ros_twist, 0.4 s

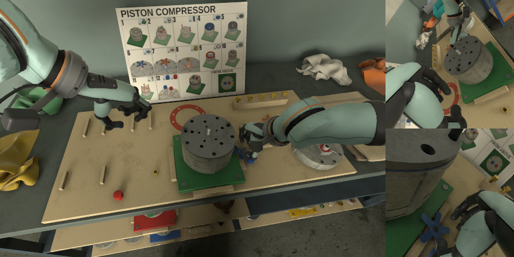R 471 -152 37, -16 14 -98, 98 16 -14, 21, tips 13 17 91, 13 63 92, 5 37 62. L 430 114 198, 0 0 -100, -44 90 0, 10, tips 15 -23 91, 14 -55 92, 5 -36 62. Base. Head -1 37. Camera 206 -2 460, 63 -1 -78, -2 -100 0

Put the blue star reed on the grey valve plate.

right_twist: {linear: {x: 0.002, y: -0.003, z: -0.003}, angular: {x: 0.09, y: 0.09, z: 0.01}}
right_gripper: {position: 0.021}
right_thumb: {thumb_x: 0.000, thumb_y: 0.000, thumb_z: 0.000}
right_index: {index_x: 0.000, index_y: 0.000, index_z: 0.000}
right_middle: {middle_x: 0.000, middle_y: 0.000, middle_z: 0.000}
left_twist: {linear: {x: 0.000, y: 0.000, z: 0.000}, angular: {x: 0.00, y: 0.00, z: 0.00}}
left_gripper: {position: 0.010}
left_thumb: {thumb_x: 0.000, thumb_y: 0.000, thumb_z: 0.000}
left_index: {index_x: 0.000, index_y: 0.000, index_z: 0.000}
left_middle: {middle_x: 0.000, middle_y: 0.000, middle_z: 0.000}
cmd_vel: {linear: {x: 0.000, y: 0.000}, angular: {z: 0.000}}
head: {pan: 0.00, tilt: 0.00}
